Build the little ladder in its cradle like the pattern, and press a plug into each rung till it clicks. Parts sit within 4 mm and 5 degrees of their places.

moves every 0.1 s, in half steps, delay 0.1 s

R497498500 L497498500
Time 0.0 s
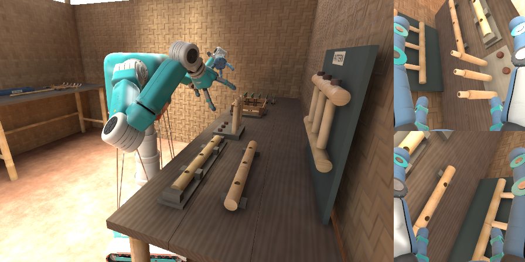C520 R518535449551561561586473456126t500427623i572500623m500572623r428500623e448556396 L539524578494544410402515514126t500573623i573500623m500427623r427500623e499550656

B496500499
B485500497
B472500494
B460500491
L494494500 B450500488
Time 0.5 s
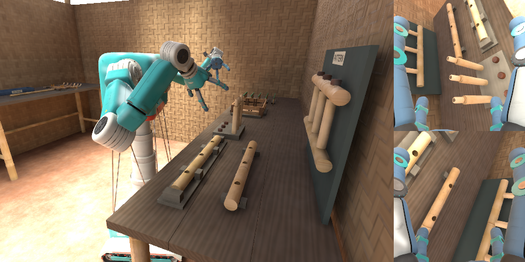C520 R509535449551561561585473455126t500427623i572500623m500572623r428500623e440556396 L530524577493544410402515515126t500573623i573500623m500427623r427500623e492550656

R497496500 L497496500 B444500485
R497496500 B441500484
B442500484
B448500485
B456499486
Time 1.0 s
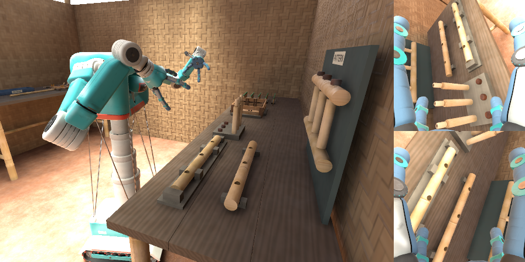C520 R474535449553561559584473452126t500427623i572500623m500572623r428500623e406556398 L501524576490544411403515519126t500573623i573500623m500427623r427500623e467550656

B467499487
B480499488
B495499487
B507499482
B517499472
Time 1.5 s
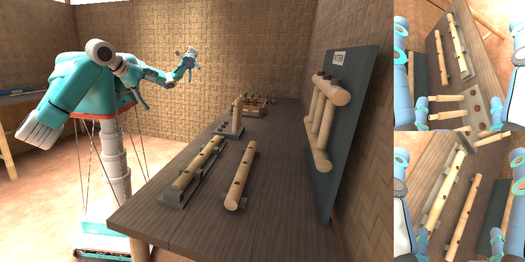C520 R460534447555561557582473449126t500427623i572500623m500572623r428500623e387556399 L490524574487544411404516522126t500573623i573500623m500427623r427500623e456550655

R500498500 L501498499 B526499461
R499498499 B533497453
B538497446
B542496441
L500498500 B543495441
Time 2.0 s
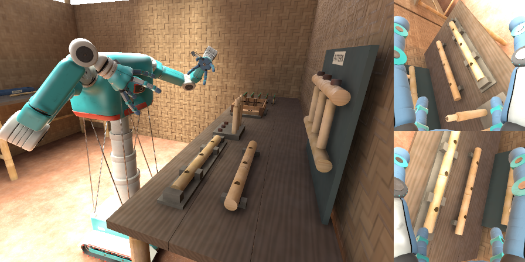C520 R456535430565561545570473434126t500427623i572500623m500572623r428500623e376556398 L512524548469544416410515541126t500573623i573500623m500427623r427500623e490550637

B543493444
R501500496 B539492451
B534491462
B528489476
L497498503 B520487490
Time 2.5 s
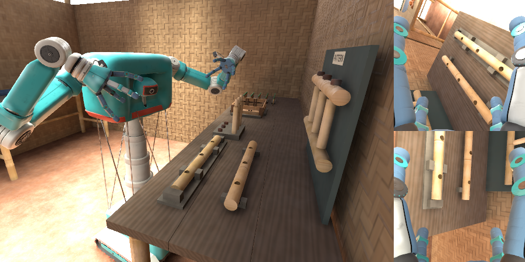C520 R448535412575561526551473418126t500427623i572500623m500572623r428500623e361556402 L532524511448544426423515563126t500573623i573500623m500427623r427500623e535550601

R500498503 B511486504
hold
L493494507
hold
hold
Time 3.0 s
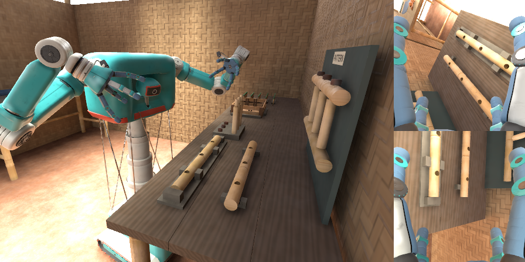C520 R450535410575561526551473418126t500427623i572500623m500572623r428500623e363556400 L534524509448544426424515563126t500573623i573500623m500427623r427500623e541550597

hold
hold
hold
hold
B500500500
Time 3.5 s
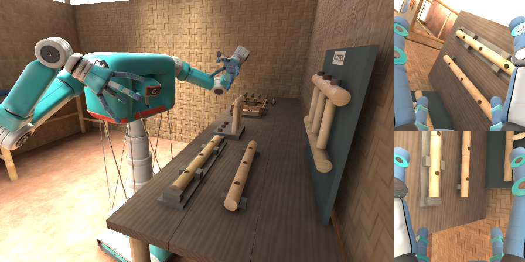C520 R450535410575561526551473418126t500427623i572500623m500572623r428500623e363556400 L534524509448544426424515563126t500573623i573500623m500427623r427500623e540550597

Li503500499r497500499
Li511500495r489500495
Li514500492r486500492
Li517500489r483500489
Li513500490r487500490
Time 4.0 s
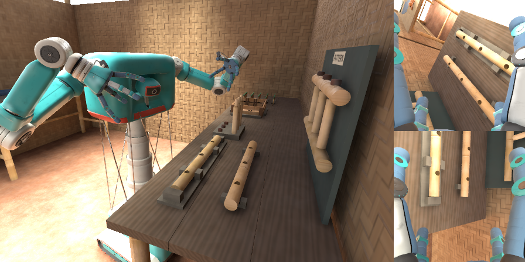C520 R450535410575561526550473418126t500427623i572500623m500572623r428500623e363556400 L534524509448544426424515563126t500573623i584500618m500427623r416500618e540550597

Li510500492r490500492
hold
Li503500498r497500498
R501498501t500503500i497500500m500497500r503500500 Lt500497500m500504500
R515504508499502501500t500512500i489500500m500489500r511500500 L500500503507492501500t500488500m500512500
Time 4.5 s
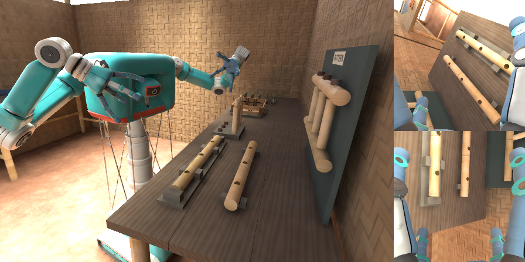C520 R450535410575561526550473418126t500428623i572500623m500572623r428500623e363556400 L534524509448544426424515563126t500572623i597500608m500427623r403500608e540550597

R535514515497504503500i489500500m500489500r512500500 L505504507516484503500t500488500m500512500
R559524523495508506500t500510499i490500499m500490499r510500499 L508508509526474504500t500490500m500511500
R578534529493510507500t500507499i490500499m500490499r510500499 L509510511533464505500t500493500m500511500
R587538534491510508500t500505500i490500500m500490500r509500500 L512514513534458506500t500495500m500511500
R591540536491510508500t500505500i495500500m500495500r505500500e585494479 L515516516533454505500t500495500m500511500
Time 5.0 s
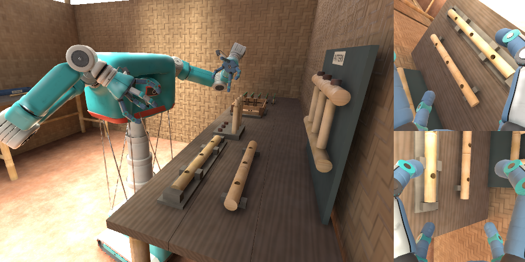C520 R465542415573566519547472416099t500443623i556500623m500556623r445500623e370553396 L537527511464558427411500545098t500557624i596500608m500445624r404500608e541544602

R591538536493510507500t500504500i499500500m500499500r501500500e598506488 L518520519530454505500t500494500m500511500
R593540537493510507500t500506501i483500499m500483499r517500499e605510497 L520524520527452505500t500493500m500511500
R590540537491512508500t500498500i498500500m500498500r502500500e604510507 L521524521523452504500t500492500m500512500
R590540537491512508500t500505500i491500500m500491500r509500500e604512515 L521524521521450503500t500492500m500511500
R591540536492510506500t500501499i506500500m500506500r494500500e602512524 L520526523520448502500t500492500m500505500
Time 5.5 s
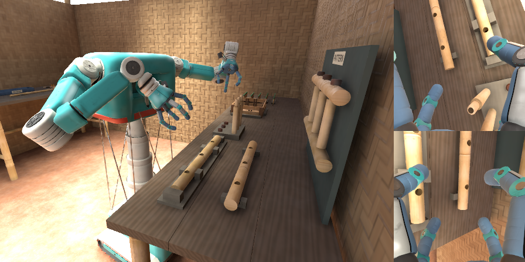C520 R491553425569572506541469414085t500448623i545500623m500545623r455500623e397553394 L543534516492575434401489500072t500547624i596500608m500462624r404500608e541534611

R591540536493510507500t500501500e601510531 L521526521518448500500t500491500m500504500
R590538537493510507500i506500500m500506500r494500500e596506537 L521526521516448500500t500497499m500506498
R590540537491510508500e593504543 L521526521513446501500t500484496i498500502m500525491r502500502
R588546533491510508500 L520524520510446498500t500494500i500500499m500500499r500500499
R588552527492510506500 L518524519508446494500t500485496i499500501m500515495r501500501
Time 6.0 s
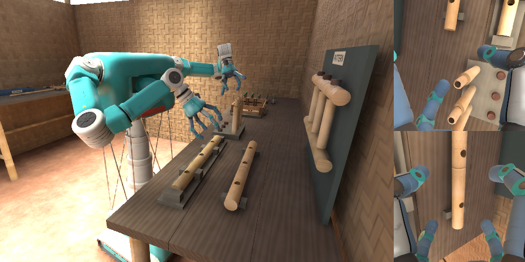C520 R516566434563577494535465413088t500449623i550500623m500550623r450500623e424555403 L550543522521584450414492450040t500531622i596500609m500479620r404500609e540528614

R582560519492512506500 L516520515507444493500t500503502i501500499m500488504r499500499
R574568510492512506500 L513516512504444493500t500504501i503500498m500490503r497500498
R564574500492510506500 L509514511501446490500i502500498r498500498
R553574494492510506500 L508512509499448489500
R538560493493508505500 L505506507496456489500e511490472
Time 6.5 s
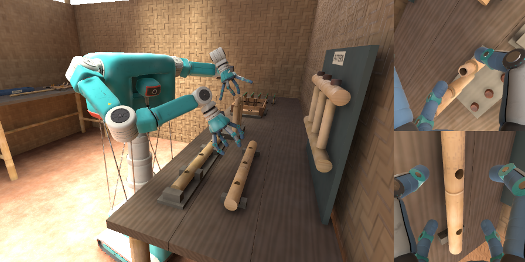C520 R537585437557580482528460413088t500449623i550500623m500550623r450500623e441556416 L555548526548583471450499414050t500532623i596500609m500469623r404500609e542528609

R519538493496506502500e516494515 L502504504497468492500e507476483
R507516495497504500500e507490501 L500500503498482496500
hold
L499498501500500500500
hold
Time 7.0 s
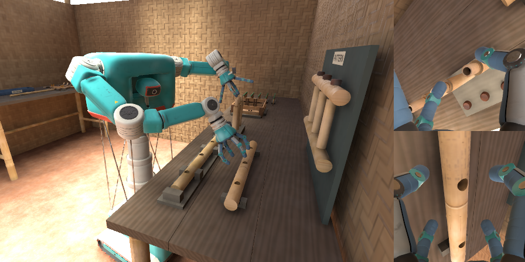C520 R542593436554581477525458413088t500449623i550500623m500550623r450500623e446555421 L556550527557580481469500405051t500532623i596500608m500468623r404500608e544525605

hold
hold
hold
R499496501 L497496503
hold
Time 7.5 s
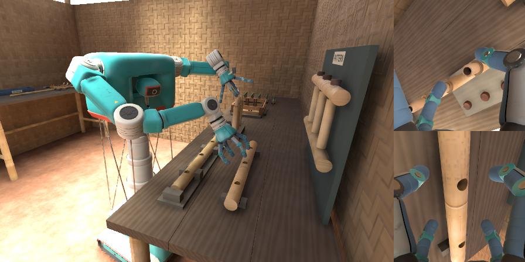C520 R541592436554581477526458413088t500449623i550500623m500550623r450500623e446555420 L556549527557580481468500405051t500532623i596500608m500468623r404500608e544525605

hold
R499496501
hold
R503504500t500506500i495500500m500495500r505500500 L497506500t500496500m500505500
R514522496501498501500 L499526501
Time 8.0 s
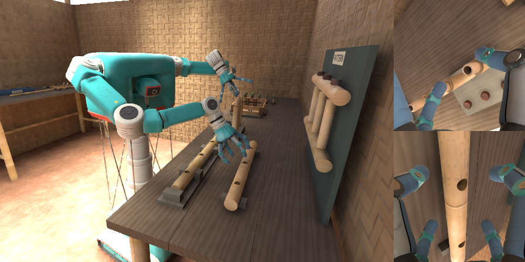C520 R542592436554581477525458413088t500449623i550500623m500550623r450500623e446555420 L556549528557580481468500405051t500532623i596500608m500468623r404500608e544525605

R524540494i495500500m500495500r505500500 L499548501t500496500m500505500
R529548494500498500500t500504500i495500500m500495500r505500500 L499564504t500496500m500505500
R525542496t500504500i495500500m500495500r505500500 L497568503t500496500m500505500
R515524498t500504500i495500500m500495500r505500500 L499556501499498499500t500496500m500505500
R507508498t500505500i495500500m500495500r505500500e506492505 L497542500t500496500m500505500
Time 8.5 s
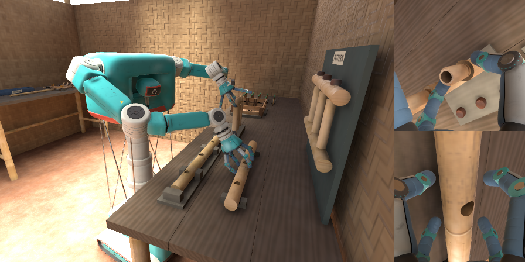C520 R548603435554581478527459413072t500458623i543500623m500543623r457500623e449556426 L556565528557580481469500405037t500525623i596500608m500475623r404500608e543532607

Rt500505500i495500500m500495500r505500500e504488496 L497524500500500500500t500496500m500505500
Rt500505500i495500500m500495500r505500500 L499510501t500496500m500505500
R499498501t500500499i495500500m500495500r500500499 L499502501t500496500m500505500
Rt500499500i495500500m500495500r499500500 Lt500496500m500505500
Ri495500500m500495500 Lt500501500m500502499
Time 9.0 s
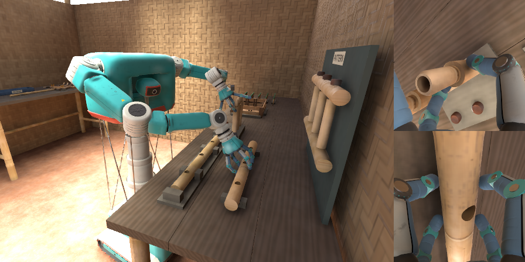C520 R549604434554581478527459413061t500462623i536500623m500536623r462500623e450555426 L556570528557580481469500405025t500520623i596500608m500482624r404500608e542536608

Rt500503500i496500499m500496499r504500500 L499488501t500494497i498500502m500512494r502500502
Rt500512497i485500495m500485495r517500496 L499468501t500486492i495500504m500521487r505500504
R497490500t500520494i475500490m500475490r528500491 L499442499t500480489i495500504m500527483
R497470500t500522493i471500488m500471488r530500489 L495418493i495500504m500525484r505500504
R500442497t500520493i473500489m500473489 L484414475500506500500i495500504r505500504
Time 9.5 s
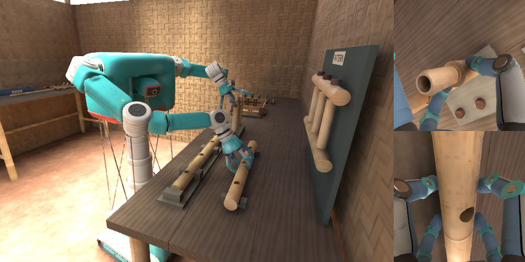C520 R549603434554581478527459413054t500464623i532500622m500532622r464500623e450555426 L556562528557580481469500405021t500518622i592500612m500484622r408500612e543533607

R498416490r529500489 L470434449500516500500i495500504r505500504e519450445
R493404475 L457460427500524500500i494500504r506500504e520462432
R490406457 L450480415501528499500i494500504r506500504
R488414441 L447492413500530500500i495500503r506500503
R487420430 L448496411499530499500i495500503r505500503
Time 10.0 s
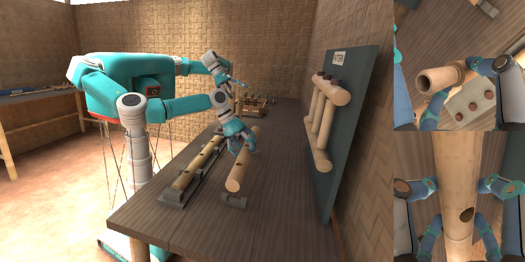C520 R548582427554581478527459413054t500465622i531500622m500531622r464500623e450545419 L546550510553580471451500413020t500518622i584500618m500484622r416500618e548524591

R484426424 L446498410499528499500r504500502
R483428423 L446496410500528500500i497500502r505500502
R484428422 L446496410500530500500
R484430424 L447496413500528500500
R484428424501500499500 L447496413499528501500i500500499r502500501
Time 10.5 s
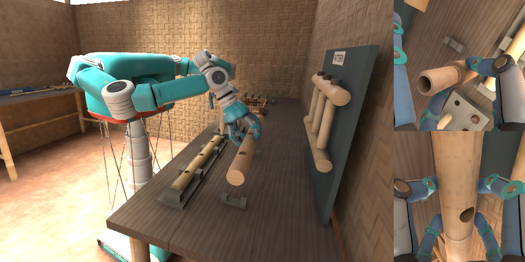C520 R544563406554581478527459413054t500465622i531500622m500531622r464500623e445534409 L531549484543580458429500429020t500518622i580500621m500484622r423500621e547525567

R483428423 L446496410497530500500
R484430424 L448496411499530499500i500500499
R486434431 L449496412500528500500i497500502
R485444441e504470498 L447496413500528500500
R489456458 L446496410499528499500
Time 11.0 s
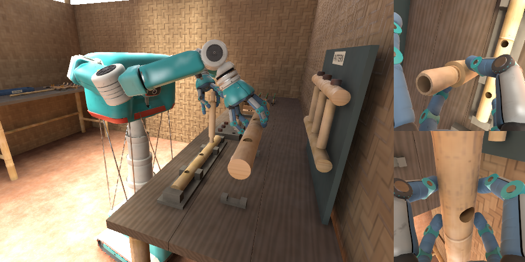C520 R540545385554581479527459413054t500465622i531500622m500531622r464500623e442522404 L517549458529580448413500451020t500518622i578500621m500484622r425500622e541524547

R494474476 L448496411499528499500
R497486492 L449496412499528501500i501500499
L448496411499530501500
L448496411500530500500e445496438
L448500414499528499500i499500500m500524485e440500438
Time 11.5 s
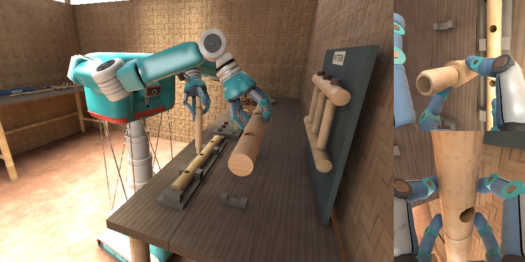C520 R539541380554581479527459413054t500465622i531500622m500531622r464500623e443519405 L503549433514580442403500477020t500518622i577500621m500484622r425500622e529522528

L453506421499526499500
L464516438500522500500
L480524469
L492524491
L499512501497500500500
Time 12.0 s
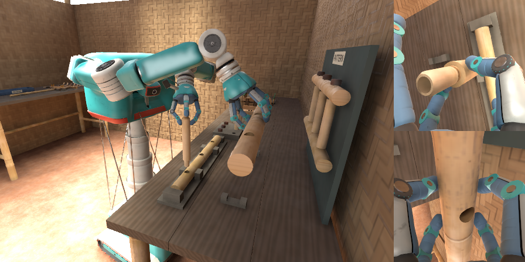C520 R539541380554581479527459413054t500465622i531500622m500531622r464500623e443519405 L493554417504580440400500494020t500518622i576500622m500484622r425500622e515522516

L500500503
L499496501
hold
L497500500
L500504497
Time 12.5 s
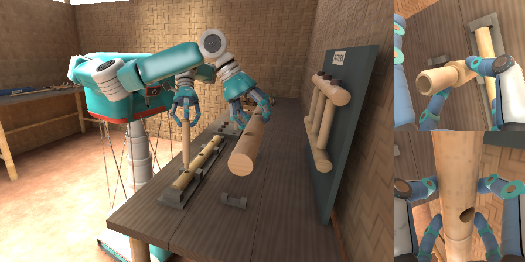C520 R539541380554581479527459413054t500465622i531500622m500531622r464500623e443519405 L494555416504580440400500494020t500518622i576500622m500484622r425500622e515524516

L498510496
L499510499
L499510501
L499512501
L497510503
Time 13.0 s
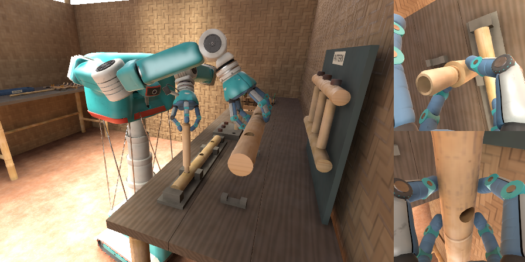C520 R539541380554581479527459413054t500465622i531500622m500531622r464500623e443519405 L494559416504580440400500494020t500518622i576500622m500484622r425500622e515525516

L497504503
L499498501
hold
hold
hold
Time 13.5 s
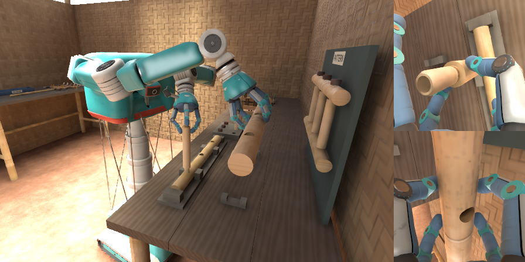C520 R539541380554581479527459413054t500465622i531500622m500531622r464500623e443519405 L494560416504580440400500494020t500518622i576500622m500484622r425500622e515526516

hold
Rt500520493i474500490m500474490r529500488 L497494500
hold
hold
hold
L500510503t500489494m500514493
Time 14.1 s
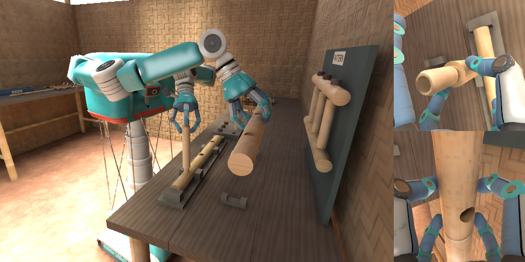C520 R539541380554581479527459413054t500465622i532500622m500531622r465500623e443519405 L494560415504580440400500494020t500518622i576500622m500484622r425500622e515526516

L500522503500500503500t500499500m500502500
L500520503t500501500m500499500
L500514503t500502500m500499499
L500506503
hold
